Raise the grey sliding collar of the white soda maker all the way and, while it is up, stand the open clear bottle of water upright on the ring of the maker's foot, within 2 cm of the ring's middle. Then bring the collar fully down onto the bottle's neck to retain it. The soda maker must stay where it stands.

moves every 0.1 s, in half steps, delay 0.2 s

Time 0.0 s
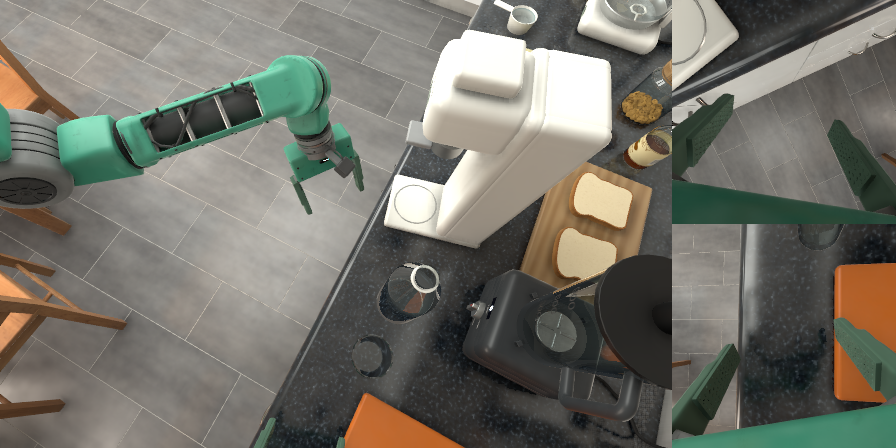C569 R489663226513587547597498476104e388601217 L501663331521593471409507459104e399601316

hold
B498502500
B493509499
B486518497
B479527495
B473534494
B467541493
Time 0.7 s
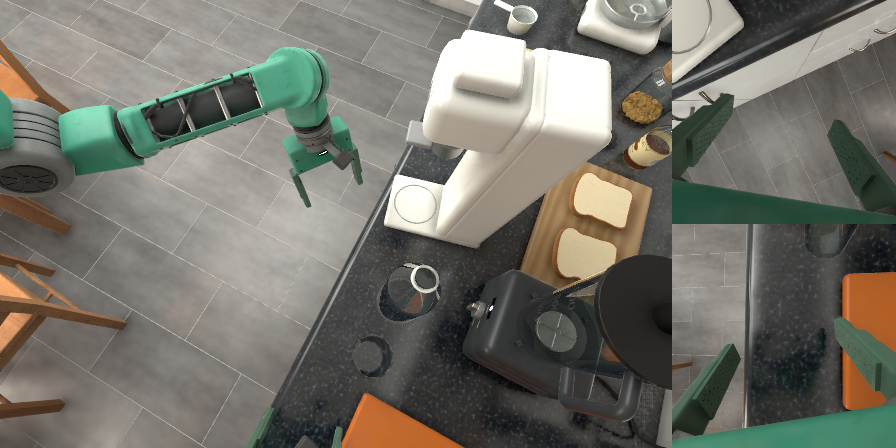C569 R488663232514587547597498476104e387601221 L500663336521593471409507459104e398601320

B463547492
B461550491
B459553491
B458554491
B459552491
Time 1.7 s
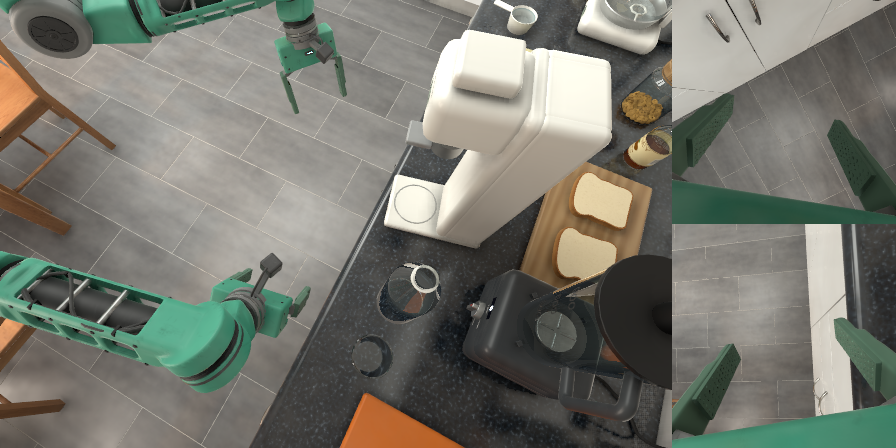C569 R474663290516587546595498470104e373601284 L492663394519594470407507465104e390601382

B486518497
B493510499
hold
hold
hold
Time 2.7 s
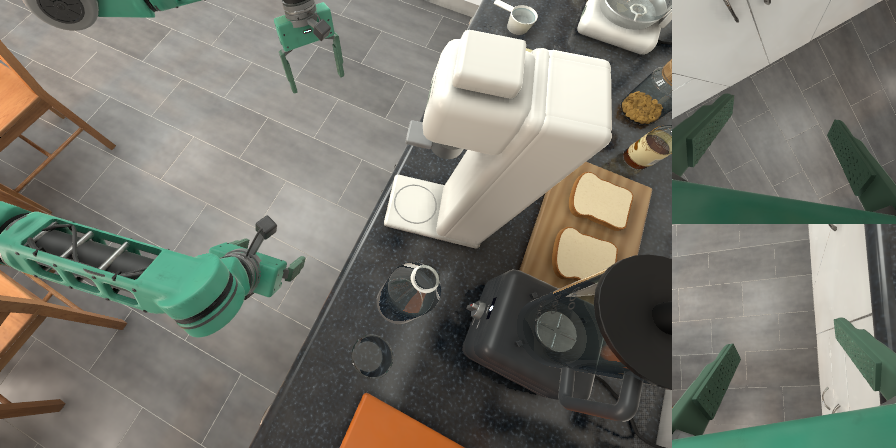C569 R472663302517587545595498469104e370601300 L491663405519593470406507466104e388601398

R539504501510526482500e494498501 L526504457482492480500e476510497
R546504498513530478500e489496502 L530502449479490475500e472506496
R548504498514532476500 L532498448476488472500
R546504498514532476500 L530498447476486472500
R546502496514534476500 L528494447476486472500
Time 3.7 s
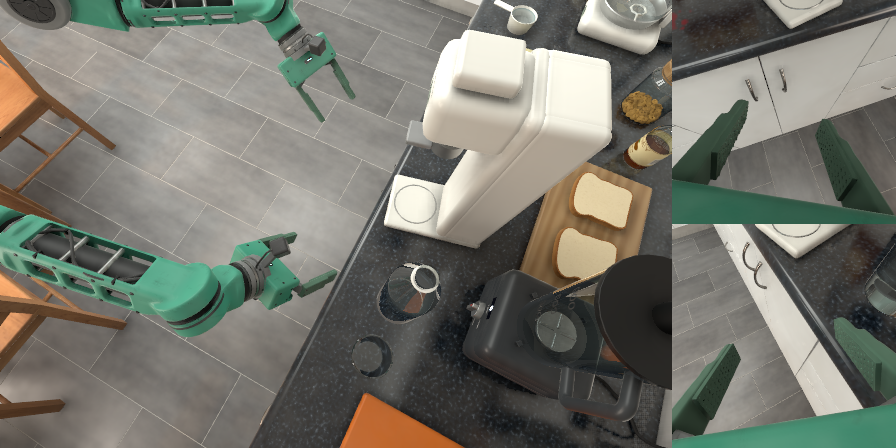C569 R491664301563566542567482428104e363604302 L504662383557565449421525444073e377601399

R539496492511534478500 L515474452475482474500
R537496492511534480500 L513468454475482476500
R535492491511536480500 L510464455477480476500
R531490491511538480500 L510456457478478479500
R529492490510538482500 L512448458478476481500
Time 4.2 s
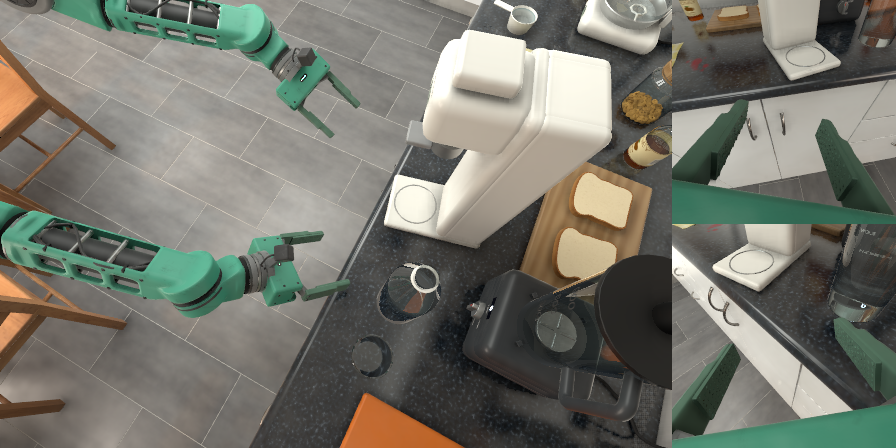C569 R501663299583549526540480411104e360607303 L508656371576540448436528428073e371600407

R529490490510538484500e499510504 L514442458480476487500
R527488488509536486500 L514440458483478492500
R523486491507530489500 L514444464486482497500
R514490493506522493500e517470498 L511460472490486500500e536482531
R509490496503516495500e508488500 L509466477493488503500e530490521
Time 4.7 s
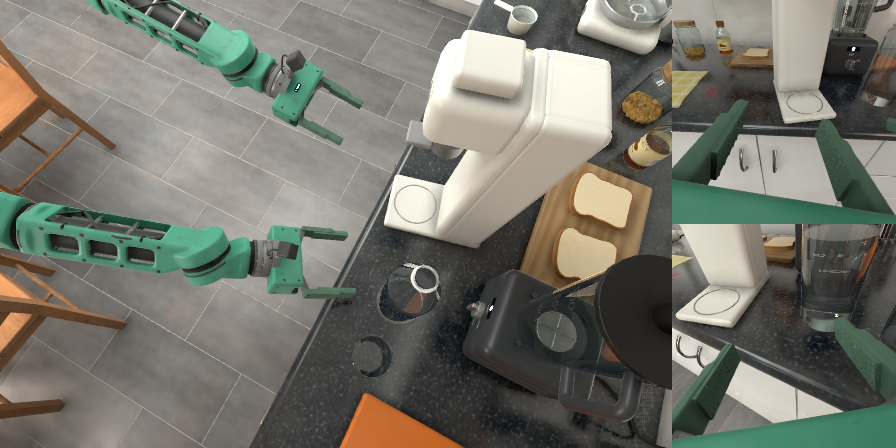C569 R508661296593536502508485402104e360608304 L511642360588522459454522414073e373598425

R511492498503514495500e502504500 L511468478495490503500e527500516
R513488497504518493500e504506501 L512462476495490503500e530500513
R513486495506528493500e504506499 L514448466494486507500e539504511
R514478491506540493500 L516432456493484513500e550510505
R516476493505552497500e603344515 L519422451492484517500e555522494
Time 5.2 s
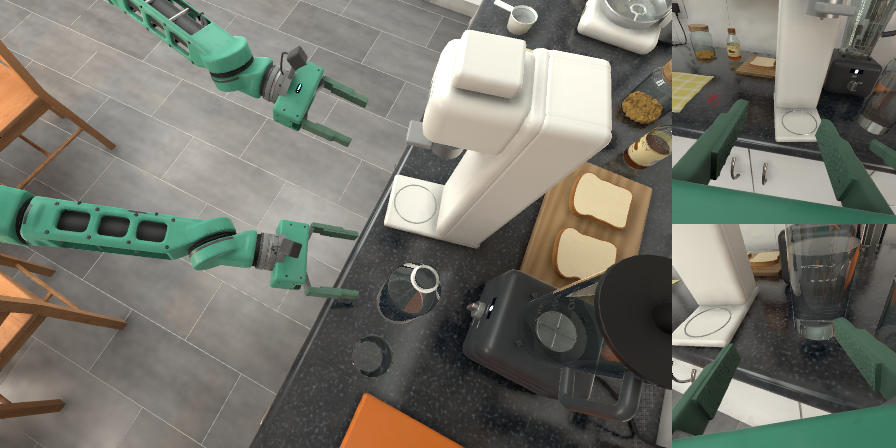C569 R511658295595531494497490401104e362605304 L513633354592522467463516408073e381596430

R512470491504566499500e599358523 L517418451493486521500e556530478
R503468478505578505500e582392529 L511416453493488523500e557532468
R487488466509576516500e561424528 L506418456494492525500e552528459
R481498477510560519500e542454524 L501436467495496521500e541518462
R489498493508534512500e525482516 L501452478496498516500
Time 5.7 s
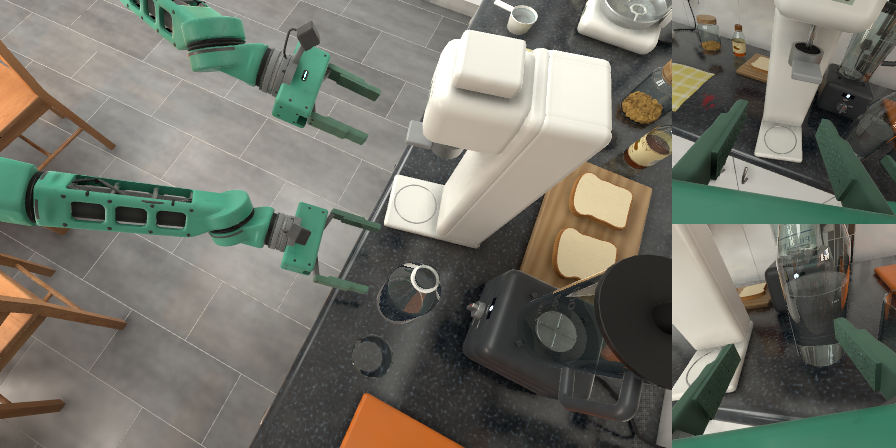C569 R517649295593522471471498404104e375590306 L517614343591534476473505404073e394601428

R498496500503514503500e513498507 L500476490
R500496500 L501490496499500504500
hold
hold
hold
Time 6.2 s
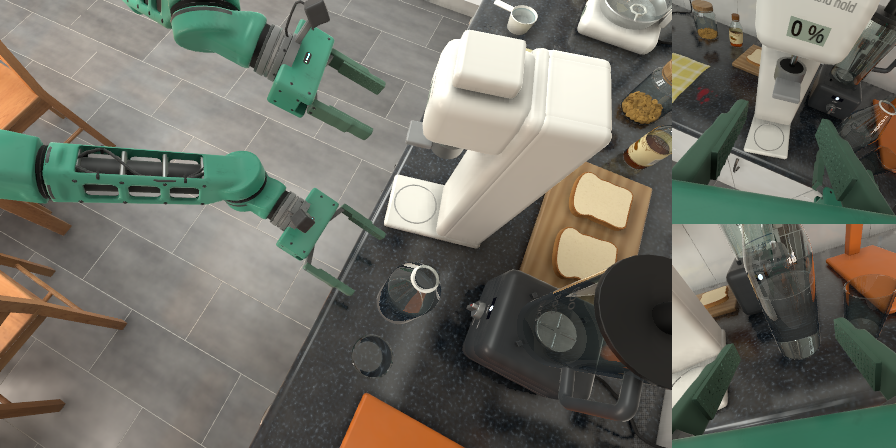C569 R515649293582531453450500413104e381584309 L517606339587543477474500403073e400603422

hold
R509504490e505512497 L511502498500500500487e500498500
R521508478 L522508495
R535512465 L538516488
R544514461 L547520484
R548518460 L551520485
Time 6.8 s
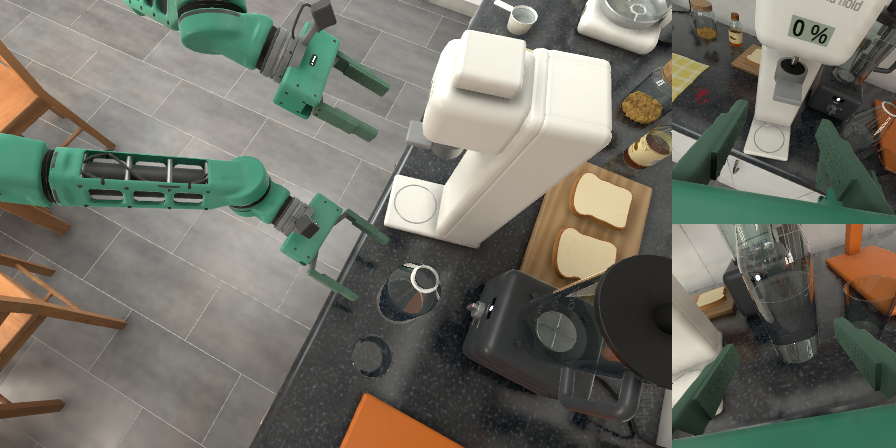C569 R517650290582531453450500413104e382585309 L520607338587543477474500403073e401603421

R549516466 L548520486
R548518470 L546520488
R545516473 L544522487
R540516476 L535518490
R533512481 L526514494
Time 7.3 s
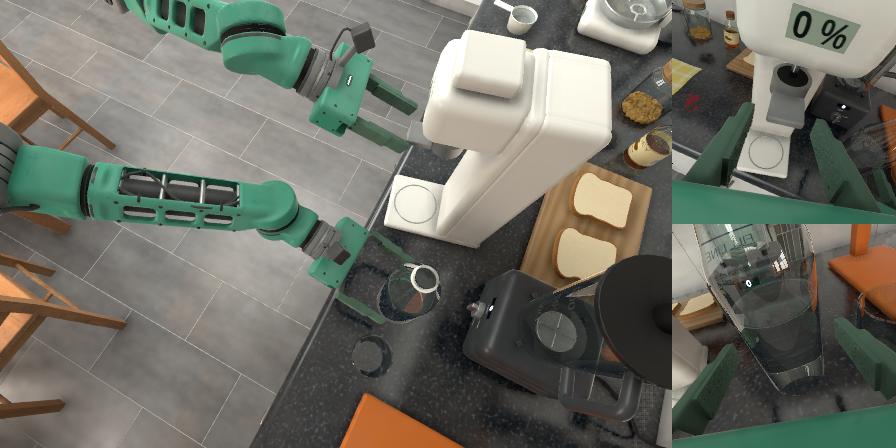C569 R529654281583531453450500413104e393588307 L532612335587543477474500403060e407605413

R519508490e521498497 L515508497e510510490
R507504497
hold
R500500500500500500465 L500500500500500500469
L500500500
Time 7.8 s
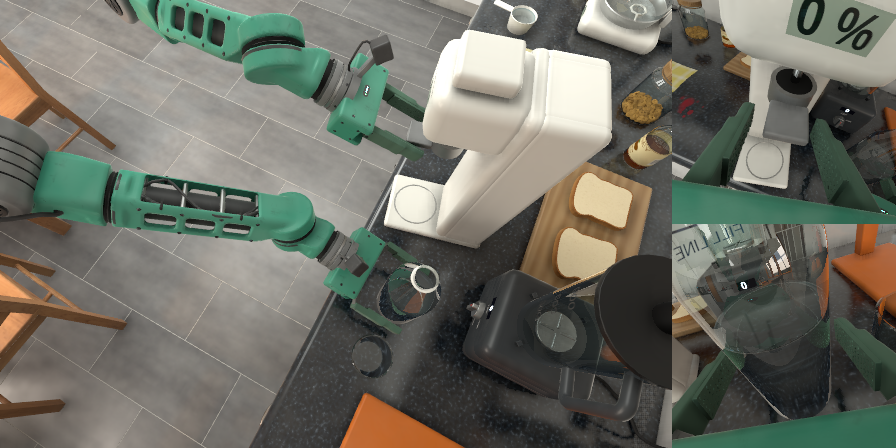C569 R535656278583531453450500413104e401588306 L536614333587543477474500403060e411607409

hold
hold
hold
hold
hold
hold
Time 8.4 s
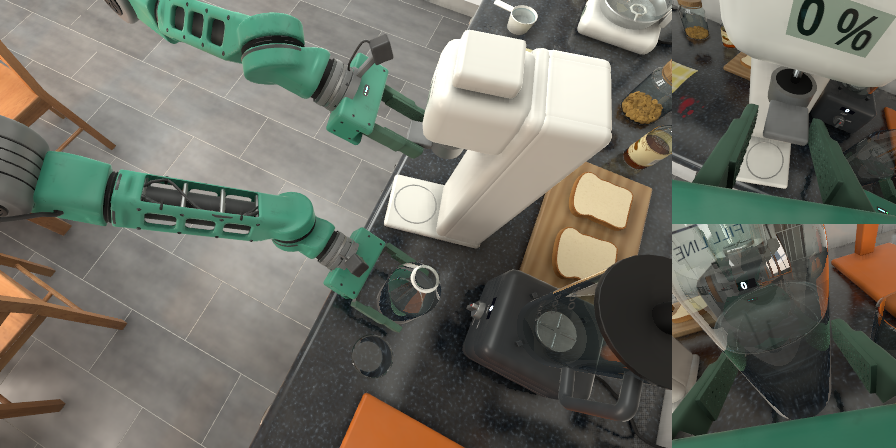C569 R535656278583531453450500413094e401588306 L536614333587543477474500403049e411607409

hold
hold
hold
hold
R500492502 L500494500
R500482502e490500500 L500486500
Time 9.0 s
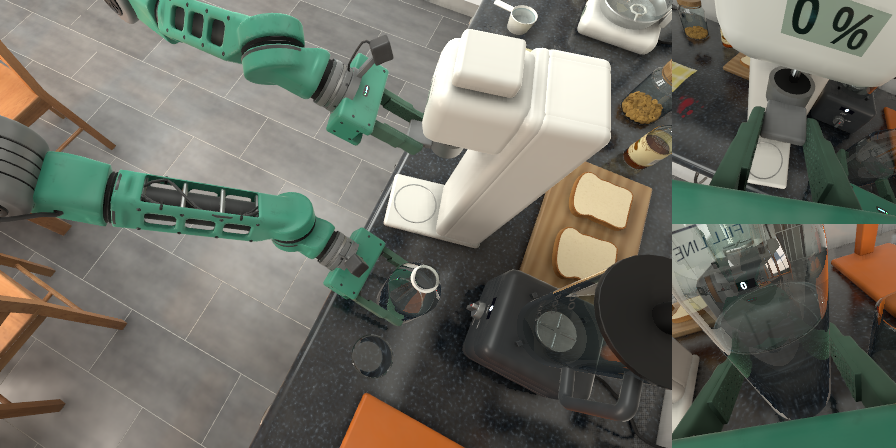C569 R535656278583531453450500413078e401588306 L536614333587543476474500403040e411607409

R501470506500498500500e482504500 L500474500
R506458512e477506501 L500464500
R504462526498494498500e474510504 L500462500
R499472541498490498500e470516506 L500466500
R497484559498484498500e465524509 L500472500
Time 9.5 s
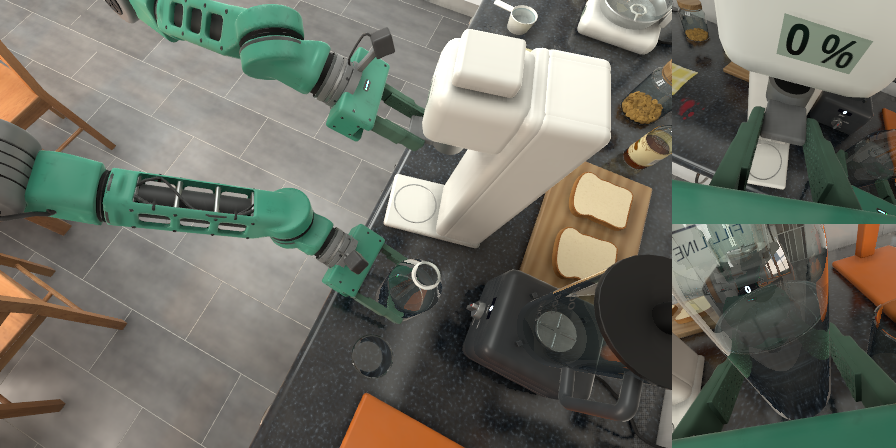C569 R534652279583532454451500413078e398589306 L536611333587543476474500403040e412606408

R496492571500480498500e467526509 L500476500
R495498575500480498500e473520510 L500482500
R495496575500480498500e479512510 L500488500
R497498569498482500500
R497500557498486500500
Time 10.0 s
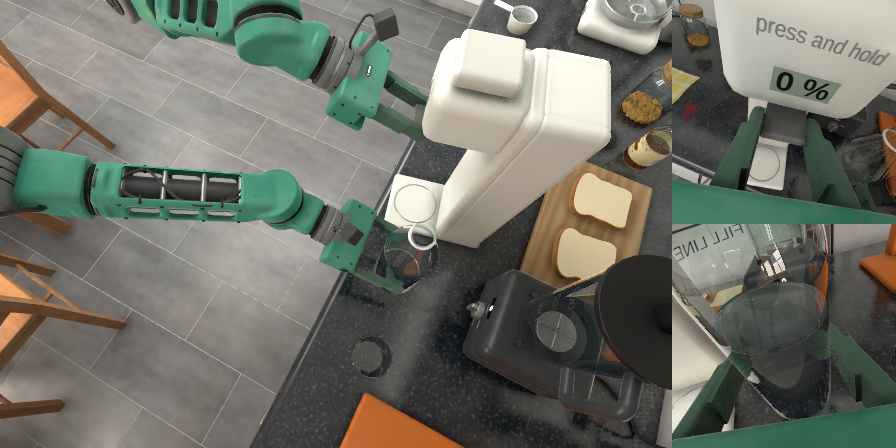C569 R533650293588531464463500407078e391593308 L536605333587543477474500403040e413606407

R500498543500488498500 L500492500
R502498529500492498500 L500496500
R501498515
hold
hold
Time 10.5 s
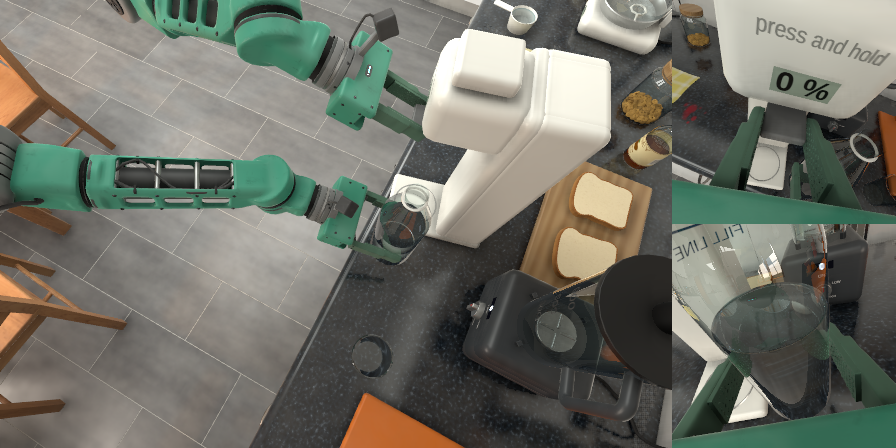C569 R533650306592531475474500404078e388594310 L536605333587543477474500403040e413606407

hold
hold
hold
R502494498
hold
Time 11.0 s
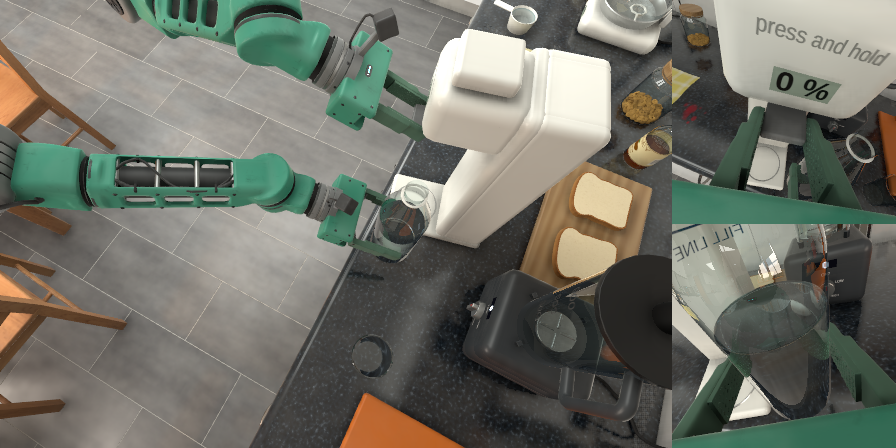C569 R533650307592531475474500403078e388594310 L536605333587543477474500403040e413606408

R502494498
R502496498
hold
hold
R509496512
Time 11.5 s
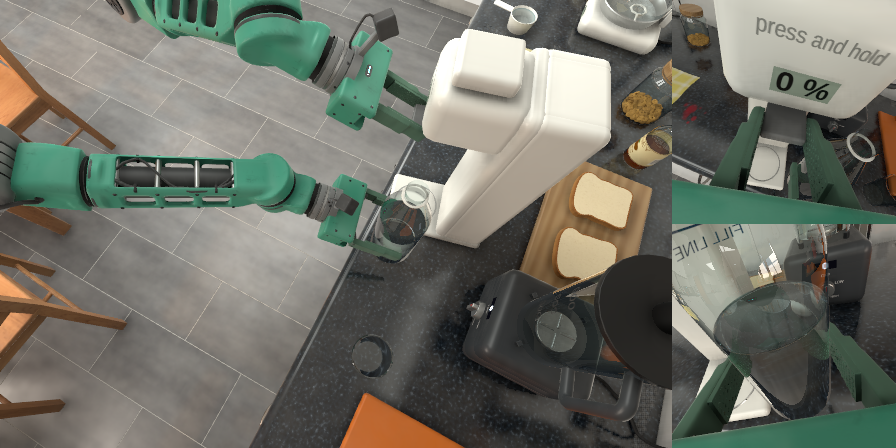C569 R533650307592531475474500403078e388594310 L536605333587543477474500403040e413606408

R518496529
R528496547
R533498555
R538498560
R540496560
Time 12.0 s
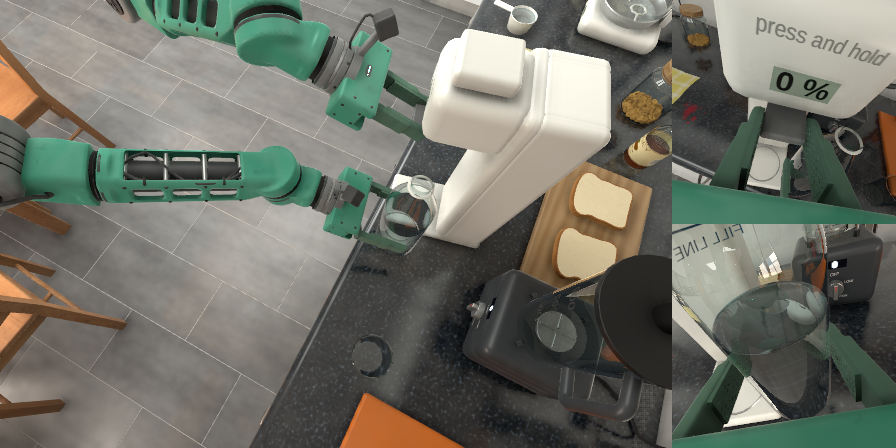C569 R536650311592531475474500403078e392594312 L536605333587543477474500403040e413606408

R535496555
R530496550e536496523 Le500498502
R522498538
R517498526
R513498517
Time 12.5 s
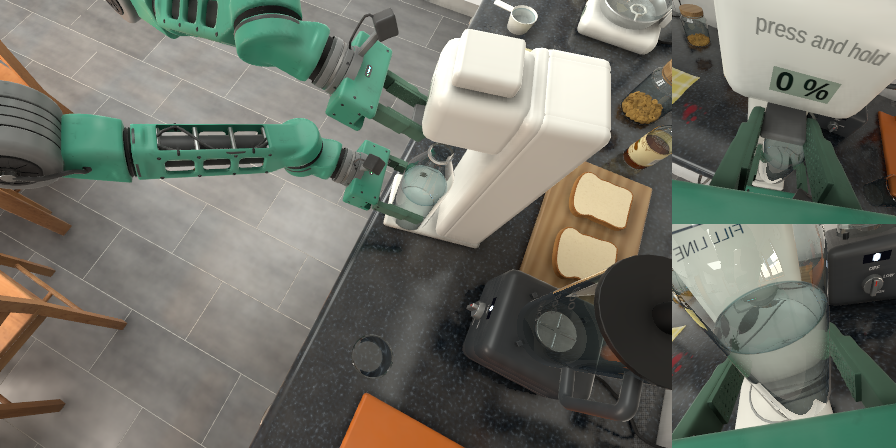C569 R544650325592531475474500403078e403591319 L536605333587543477474500403040e413605408

R511502513
R508504510
R505508505500500500519
hold
hold
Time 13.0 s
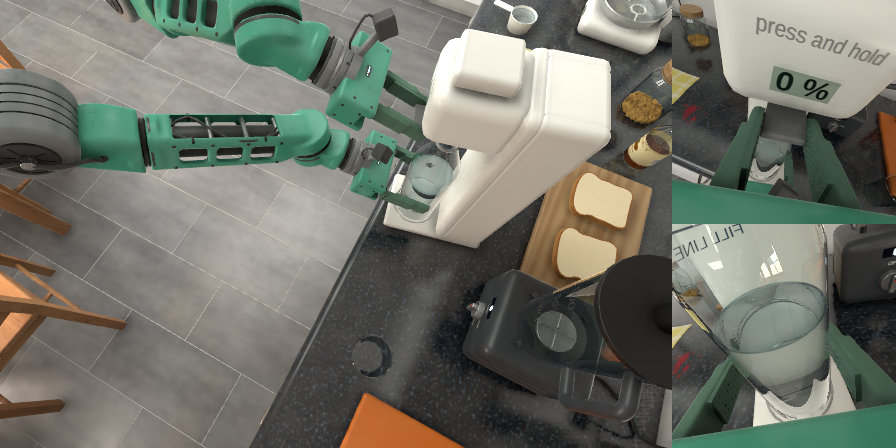C569 R547651330592531475474500403078e408590321 L536605333587543477474500403040e413605408

hold
hold
hold
hold
hold
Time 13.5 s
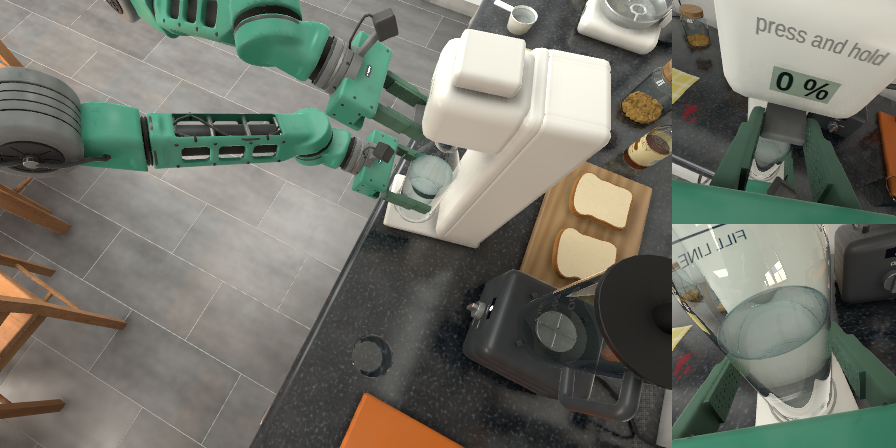C569 R548651330592531475474500403088e409590322 L536605333587543477474500403040e413605408

hold
hold
hold
hold
R498502500
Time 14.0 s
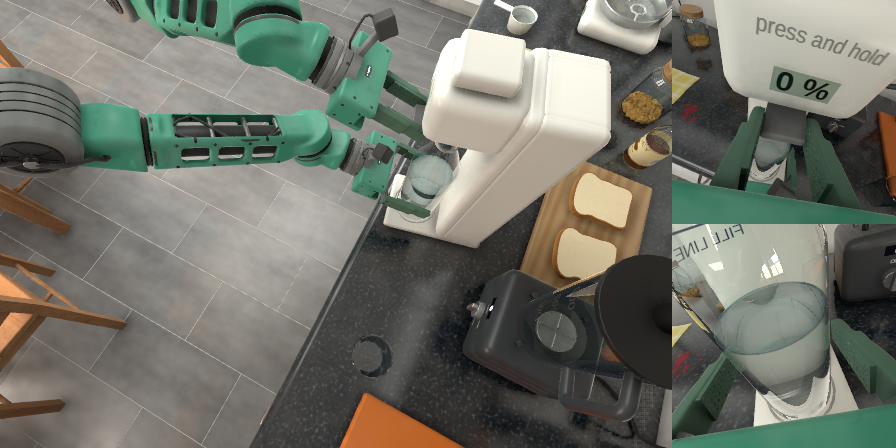C569 R548652330592531475474500403097e409590322 L536605333587543477474500403040e413605408

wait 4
L500498500
L500502500
L500506500
L500512500
L500516500
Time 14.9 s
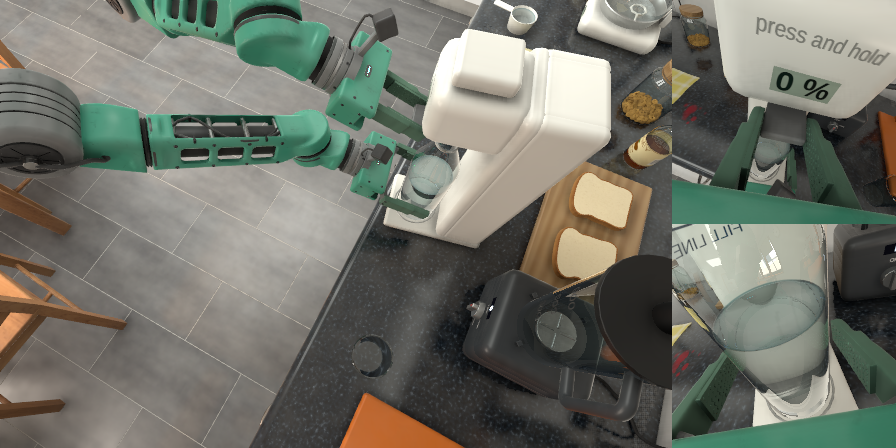C569 R547652330592531475474500403097e408590321 L536605333587543477474500403040e413605408

L500520500
L500518500
L500518500
L500516500
L500516500
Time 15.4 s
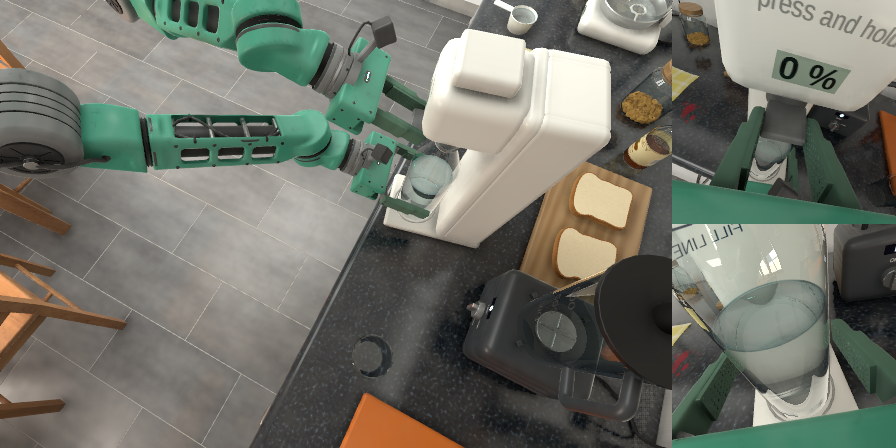C569 R547652330592531475474500403097e408590321 L536608333587543476474500403040e412606408

L500514500
L500514500
L500514500
L500514500
L500514500
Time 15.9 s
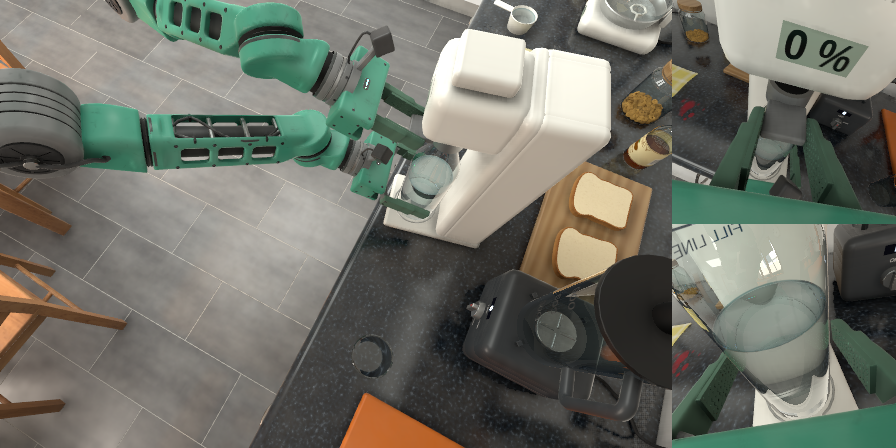C569 R547652330592531475474500403097e408590321 L536611333587542476474500403040e411606409

L500512502
L500512502
L500512500
L500514500
hold
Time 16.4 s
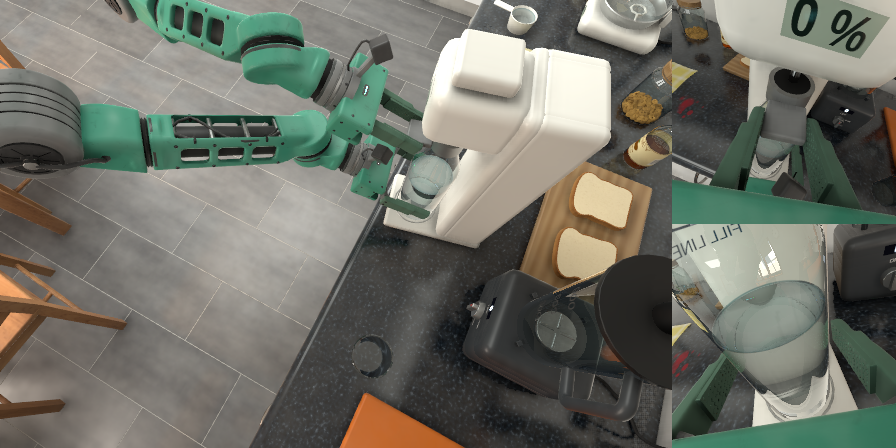C569 R547652330592531475474500403097e408590321 L536614333587542476474500403040e411607409

hold
L500508502
L500504502500500500518
hold
hold
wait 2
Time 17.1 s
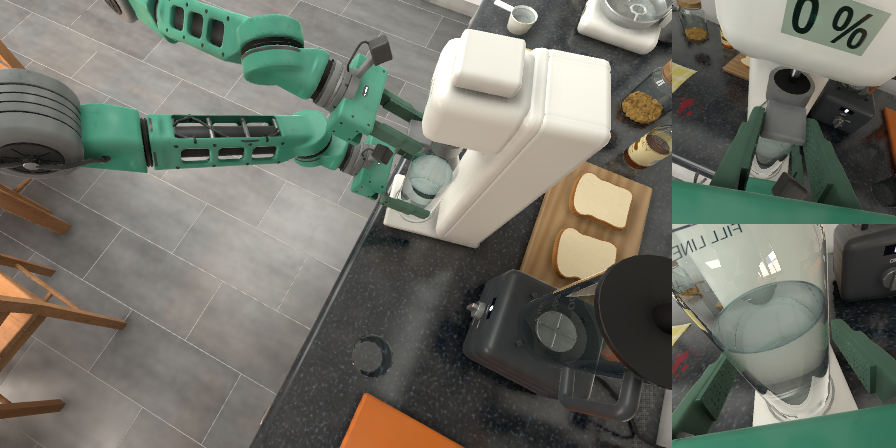C569 R547652330592531475474500403097e408590321 L536614333588542476474500403041e411607409

hold
R498500500 L498498500500500500540
R489496504 L489494502500500500540
R474492506500500500507 L476488507500500500540
R452486514 L454478512500500500534
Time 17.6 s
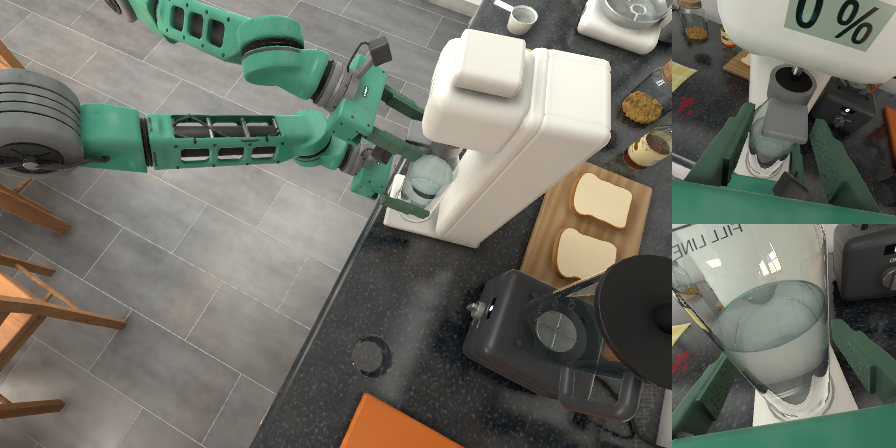C569 R547652330592531475474500403097e408590321 L536615333588542476474500403062e411607409

R432480517 L437470516
R419474521 L424462520
R415472522 L419460521
R417472522 L421462521
R426472520e451504491 L428466519e477494548
